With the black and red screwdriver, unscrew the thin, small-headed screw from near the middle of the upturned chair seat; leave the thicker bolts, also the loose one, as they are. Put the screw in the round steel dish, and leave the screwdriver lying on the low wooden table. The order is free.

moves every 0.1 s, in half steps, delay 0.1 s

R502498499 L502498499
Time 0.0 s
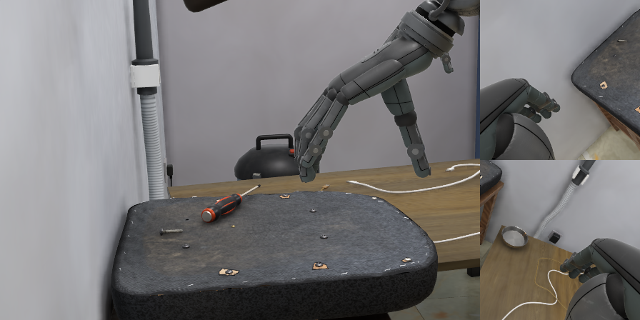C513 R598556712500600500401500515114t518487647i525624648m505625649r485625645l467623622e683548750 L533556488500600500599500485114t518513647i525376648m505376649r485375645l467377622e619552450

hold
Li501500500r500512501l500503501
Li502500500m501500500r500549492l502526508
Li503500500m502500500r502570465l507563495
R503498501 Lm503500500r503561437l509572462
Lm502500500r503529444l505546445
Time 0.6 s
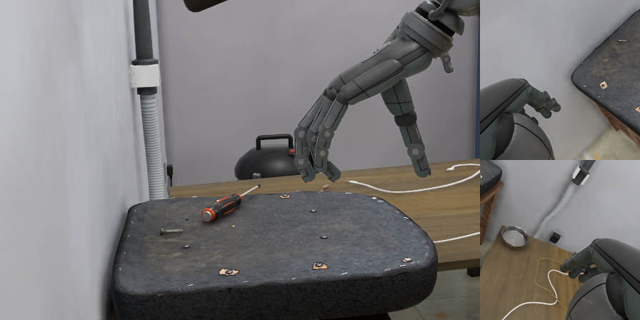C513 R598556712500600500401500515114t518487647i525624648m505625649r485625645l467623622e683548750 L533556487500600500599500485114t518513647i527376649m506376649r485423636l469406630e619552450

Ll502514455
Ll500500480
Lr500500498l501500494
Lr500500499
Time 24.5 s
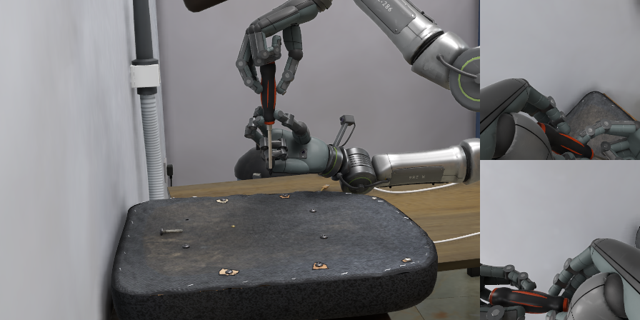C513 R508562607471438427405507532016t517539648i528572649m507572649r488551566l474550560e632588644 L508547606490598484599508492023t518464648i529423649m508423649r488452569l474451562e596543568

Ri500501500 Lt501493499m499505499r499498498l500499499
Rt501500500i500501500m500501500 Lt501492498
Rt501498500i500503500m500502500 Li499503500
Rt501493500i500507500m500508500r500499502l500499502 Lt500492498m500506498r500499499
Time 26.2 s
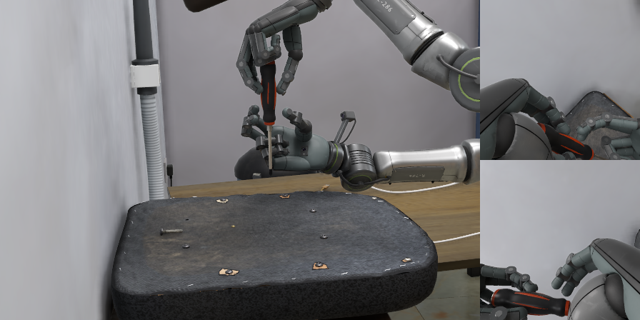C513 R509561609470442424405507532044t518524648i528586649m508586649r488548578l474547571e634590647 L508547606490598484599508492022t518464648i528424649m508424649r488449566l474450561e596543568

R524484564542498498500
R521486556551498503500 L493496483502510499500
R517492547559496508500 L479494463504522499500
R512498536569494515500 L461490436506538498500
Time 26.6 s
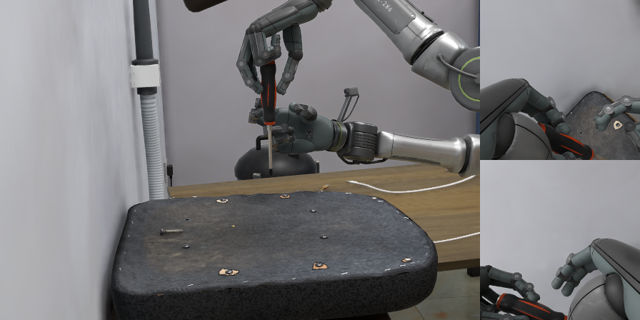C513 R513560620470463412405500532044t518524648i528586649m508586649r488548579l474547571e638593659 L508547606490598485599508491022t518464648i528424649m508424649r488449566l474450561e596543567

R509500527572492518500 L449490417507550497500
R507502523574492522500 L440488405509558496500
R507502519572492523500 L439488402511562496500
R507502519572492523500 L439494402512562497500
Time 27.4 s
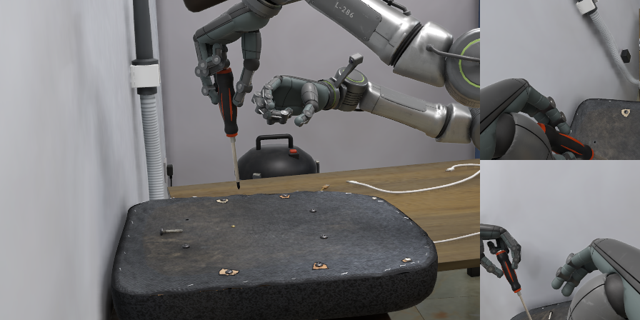C513 R515565628478538410409460505044t518524648i528586649m508586649r488548579l474547571e631583676 L489548579490600499576507435022t518464648i528424649m508424649r488449566l474450561e583533534

R512504513569492522500 L499540492t499490497m500507497
R511506511571492521500 L501522497
R511508511571492521500
R510506509564492520500
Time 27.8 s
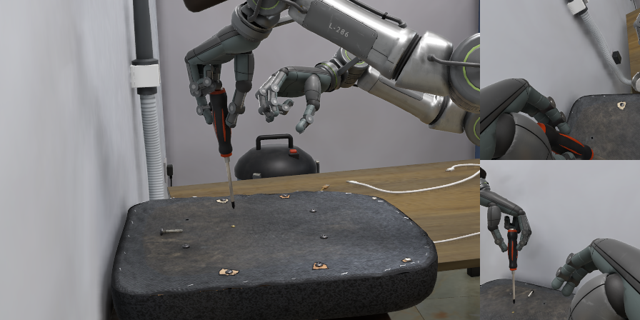C513 R517568632475569432415451482044t518524648i528586649m508586649r488548579l474547571e629580678 L487555576490600502572508431022t518464648i528424649m508424649r488449566l474450561e583535531

R509506507554492515500
R506504504539494512500
R505504502527496508500
R504502500517498504500
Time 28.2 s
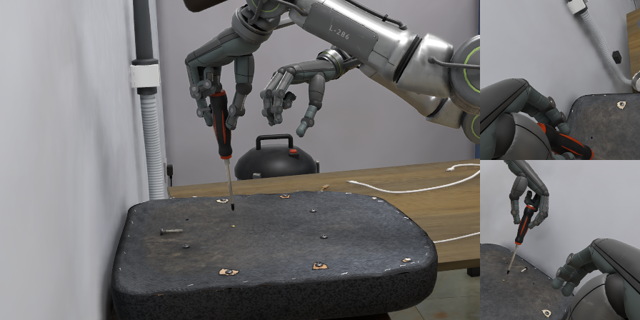C513 R518571635469585458421452462044t518524648i528586649m508586649r488548579l474547571e627578676 L487556576490599502572509431022t518464648i528424649m508424649r488449566l474450561e583536531

hold
R503498501503500501500
hold
hold
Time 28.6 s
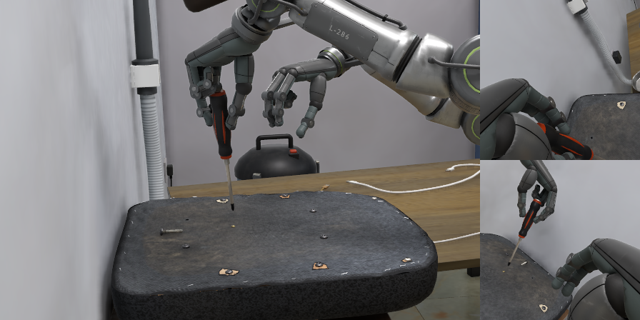C513 R518571635468587464422454457044t518524648i528586649m508586649r488548579l474547571e627578675 L487556576490599502572509431022t518464648i528424649m508424649r488449566l474450561e583536531

R502496499 L506510493
L507522486
L507522486
L503512492
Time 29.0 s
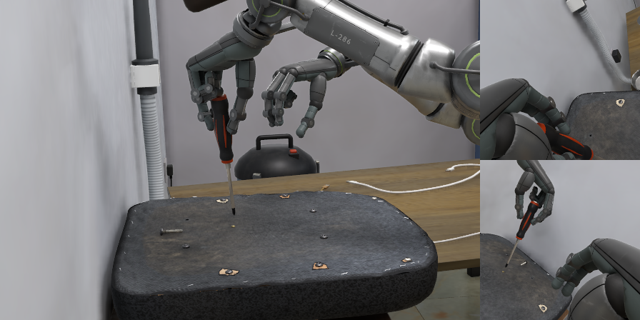C513 R518571635467587464422453458044t518524648i528586649m508586649r488548579l474547571e627578675 L488558575490599502572509431022t518464648i528424649m508424649r488449566l474450561e584537530

hold
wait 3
L504498499
L504500499
L503502497
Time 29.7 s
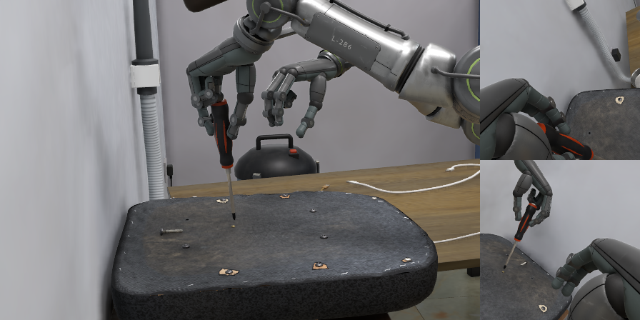C513 R518571635468587464422453458044t518524648i528586649m508586649r488548579l474547571e627578675 L488559575490599502572509431022t518464648i528424649m508424649r488449566l474450561e584539529

Lt501489498i500502500
hold
hold
hold
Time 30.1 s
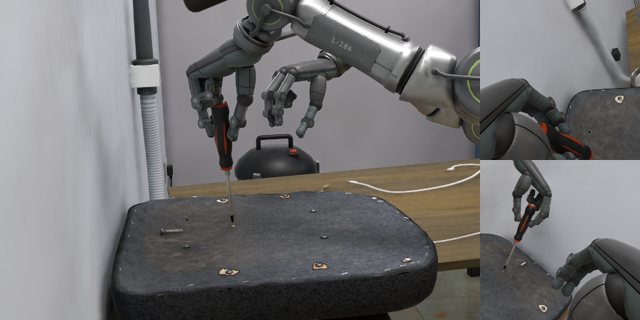C513 R518571635468587464422453458044t518524648i528586649m508586649r488548579l474547571e627578675 L488560574490599502572509431022t518464648i528424649m508424649r488449566l474450561e584539529

L507496501
hold
L508498503
hold
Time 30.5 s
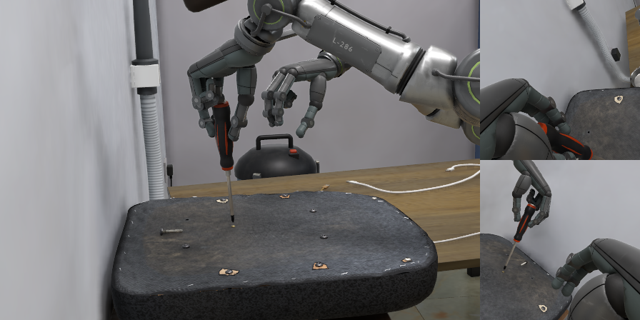C513 R518571635468587464422453458044t518524648i528586649m508586649r488548579l474547571e627578675 L488560574490599502572509431022t518464648i528424649m508424649r488449566l474450561e584540529

L504498500
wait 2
L502498499
L502500499
L502500499
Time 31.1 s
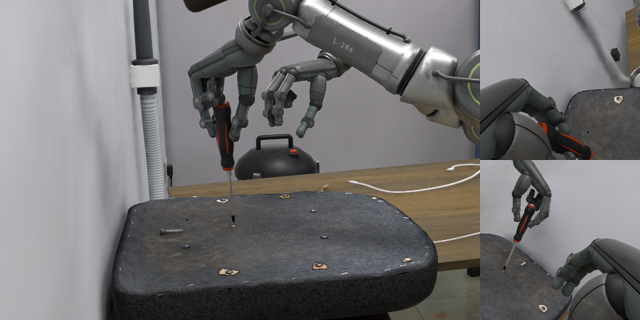C513 R518571635468587464422453458044t518524648i528586649m508586649r488548579l474547571e627578675 L488560575490599502572509431022t518464648i528424649m508424649r488449566l474450561e584540529

hold
hold
hold
L504500500
hold
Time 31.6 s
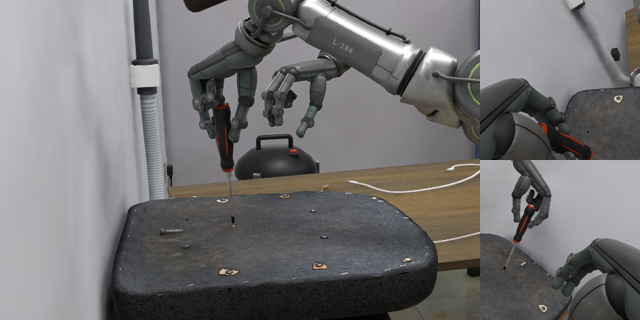C513 R518571635468587464422453458044t518524648i528586649m508586649r488548579l474547571e627578675 L488561575490599502572509431022t518464648i528424649m508424649r488449566l474450561e584540529

hold
L502498499
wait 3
L503498501
L503500501
hold
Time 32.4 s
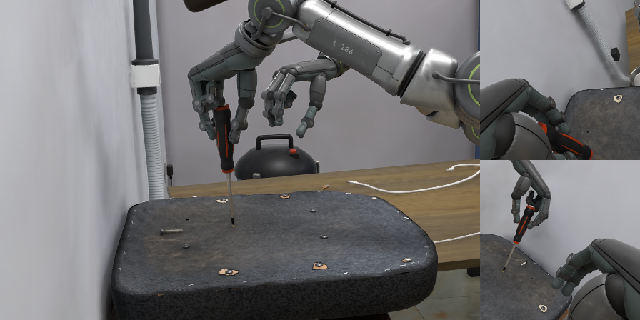C513 R518571635468587464422453458044t518524648i528586649m508586649r488548579l474547571e627578675 L488561575490599502572509431022t518464648i528424649m508424649r488449566l474450561e584540529

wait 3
L502498499
L502500499
hold
hold
L503498497500488500500
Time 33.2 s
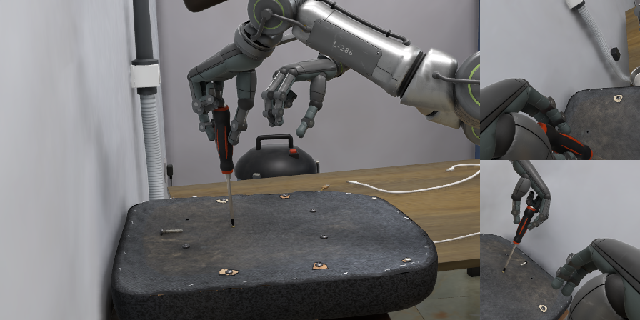C513 R518571635467587464422453458044t518524648i528586649m508586649r488548579l474547571e627578675 L488562575490599502572509431022t518464648i528424649m508424649r488449566l474450561e584541529

L505498496502478499500
L504498499502480499500
hold
L503498501
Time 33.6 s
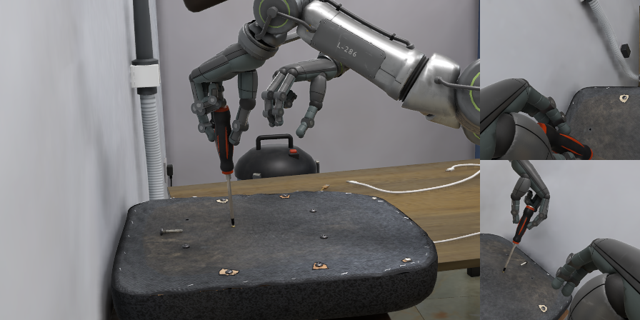C513 R518571635468587464422453458044t518524648i528586649m508586649r488548579l474547571e627578675 L488562574490600502578509438022t518464648i528424649m508424649r488449566l474450561e585543529

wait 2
L504502499t501483494i499506498m499511496r500500501
L504508499500498500500t502474490i498510497m499515494
L504508499500488500500
L503506497500474500500t503474490i498510497m499516493r500499499
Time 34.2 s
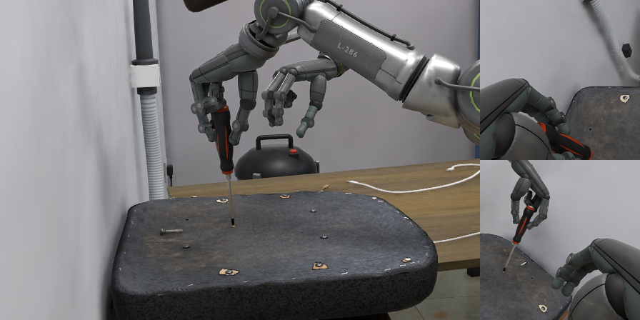C513 R518571635467587464422453458044t518524648i528586649m508586649r488548579l474547571e627578675 L488562574490600502579509439021t517463647i528425649m508424649r488449567l474450561e585543529

L508506493501448497500
L511506489503424497500
L514506488506406498500
L518506491506394500500
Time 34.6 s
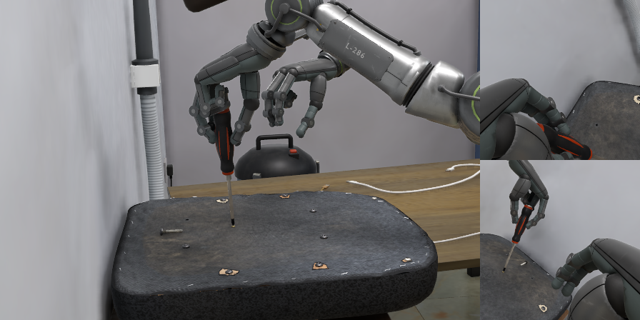C513 R518571635467587464422453458044t518524648i528586649m508586649r488548579l474547571e627578675 L489562573491600500592509461020t515462647i528426648m507424649r488449567l474450561e587548532

L522506491506388500500t507474491i499508498
L526504496506382500500
L530504501504380500500
L528504506503392501500
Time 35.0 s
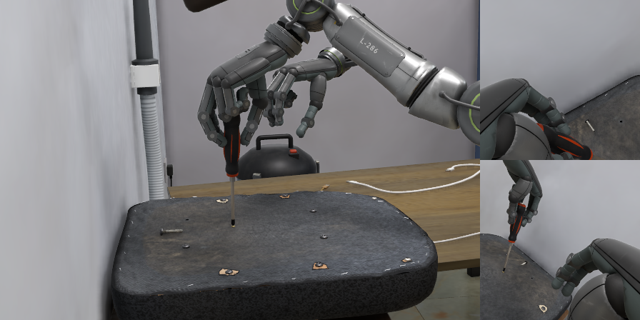C513 R518571635467587464422453458044t518524648i528586649m508586649r488548579l474547571e627578675 L492563571491600500597508524020t515463647i528426649m507424649r488449567l474450561e590551543

L523502508501410502500
L518502508499426503500
L516502509499432503500
L514502507498442501500t508473491
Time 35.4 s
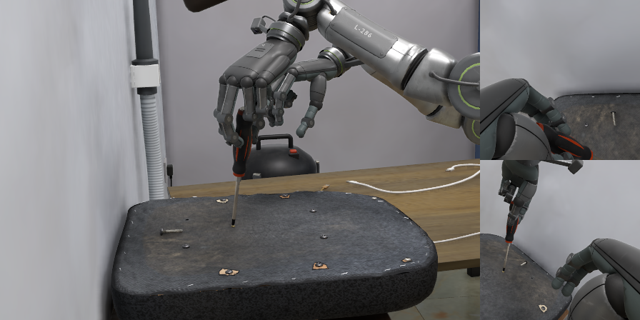C513 R518571635467587464422453458044t518524648i528586649m508586649r488548579l474547571e627578675 L496563573491600497568508573020t515463647i528426649m507424649r488449566l474450561e591543556

L510502504500462500500
hold
hold
hold
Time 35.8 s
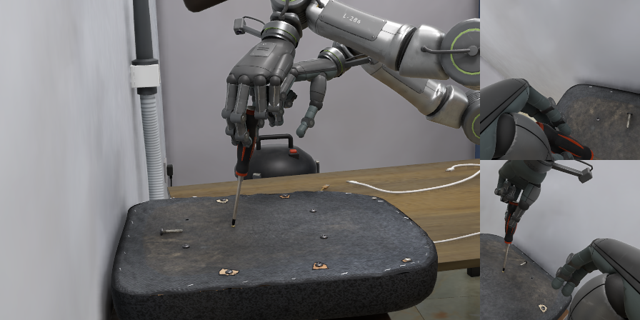C513 R518571635467587464422453458044t518524648i528586649m508586649r488548579l474547571e627578675 L497563574492600495547508588020t516462647i528426649m507424649r488449566l474450561e590532561

hold
L499504496497520499500t505484495i499505498m500511496
L495506493497542499500t501497500i500501500m500502500
L493508492497558499500t500501500i500499500m500499500
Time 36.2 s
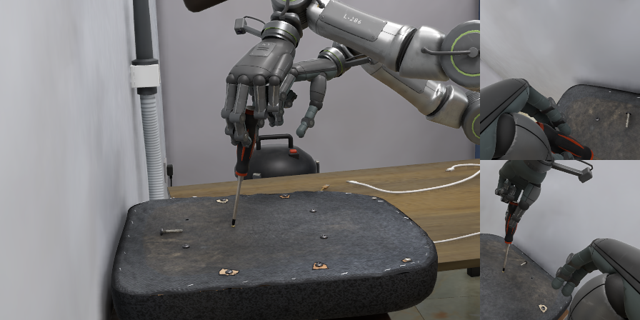C513 R518571635467587464422453458044t518524648i528586649m508586649r488548579l474547571e627578675 L497563574492600495552509585020t516462647i528425649m508423649r488449566l474450561e590533561

L490508491499564498500
L484506493499580496500t500500499i500499500m500499500
L479498491497596497500t500500499i500499500m500499500
L475492493496610500500t500503500i500496500m500496500
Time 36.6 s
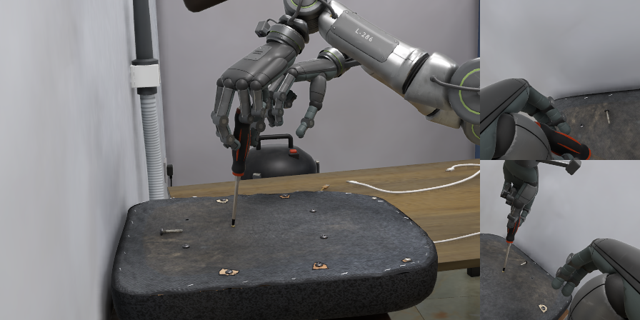C513 R518571635468587464422453458044t518524648i528586649m508586649r488548579l474547571e627578675 L494564573493600497582508557025t516465647i529423649m507422649r488449566l474450561e591546554

L474488495494618500500t501506501i500494500m500496500r500501502l500500503
L477486501494616502500r500503507l501503506
L479486506494612502500i500498500r500502505l501504505
L484490509497606503500t501501500r500502508l501502505
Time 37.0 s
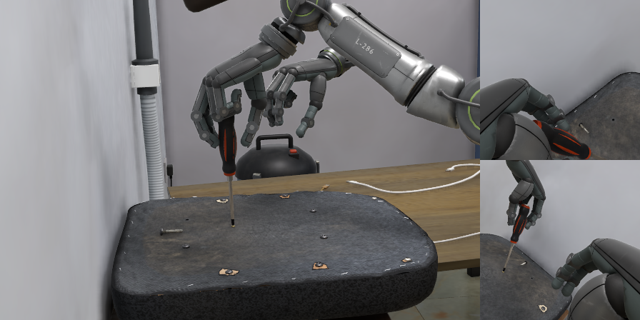C513 R518571635467587464422453458044t518524648i528586649m508586649r488548579l474547571e627578675 L490563573492600498599508492035t517470648i529418649m507418650r488451571l474452565e589550540

L489490511499598503500m500501500l500500503
L491492510500592504500r500501505l500499503
L494492507501566504500l500500502
Lr500500502
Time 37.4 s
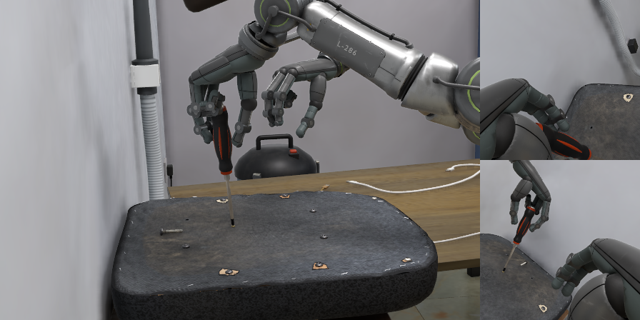C513 R518571635467587464422453458044t518524648i528586649m508586649r488548579l474547571e627578675 L487563575491600500578507438034t518470648i529418649m507418650r488452577l474453569e585543532

L502494499503512501500l501501501
hold
Ll501500501
Lt500499500m500502499
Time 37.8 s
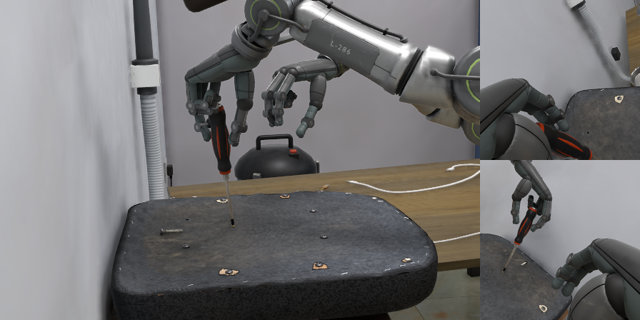C513 R518571635467587464422453458044t518524648i528586649m508586649r488548579l474547571e627578675 L487562575491600502572508431034t518470648i529418649m507418650r488452579l475454570e584539530

Lt500496500i500504500m500506499
Lt500492500i500508500
Lt500490500i500511500m500505500
Lt500499500i500505500m500501500
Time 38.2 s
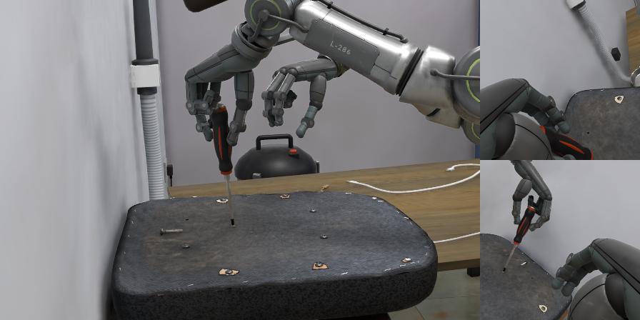C513 R518571635468587464422453458044t518524648i528586649m508586649r488548579l474547571e627578675 L487562575491600502572509431025t518466648i529423649m507423649r488452579l475453571e584539530

Lt500499500i499501500
Lt501491497i499503498m500505498r500500499l500500499
Lt502480494i498508497m500509497r500500496l500500497
Lt503472490i498513496m499513495
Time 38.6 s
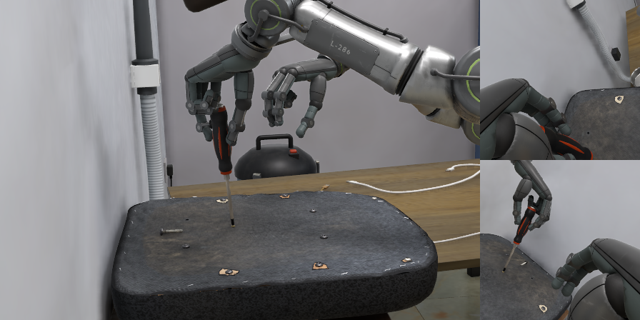C513 R518571635468587464422453458044t518524648i528586649m508586649r488548579l474547571e627578675 L487562575491600502572509431022t518465648i528426649m507424649r488452578l475453570e584539530

L503500501r500500496l501500497
L504502500500498500500t502475491r500500497l501499497
L506506498500474500500m500513494r500500497
L510508492502446499500r500500497l500499497
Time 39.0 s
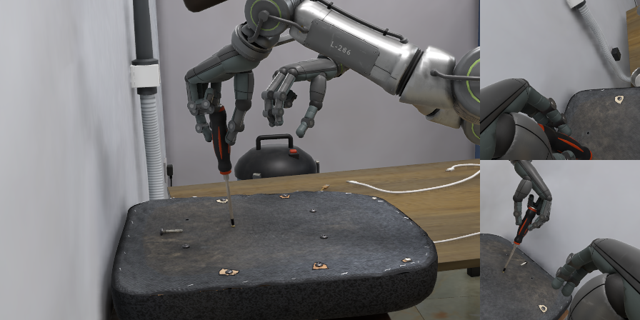C513 R518571635467587464422453458044t518524648i528586649m508586649r488548579l474547571e627578675 L487562575491600502573509432019t518462647i528427649m506424649r489452574l475453566e584539530

L511510489504424499500r500500497l500500497
L514510488504410499500t502476492r500499497l500500497
L517510489506400498500m500514495r499499497l500499497
L522510491506392498500
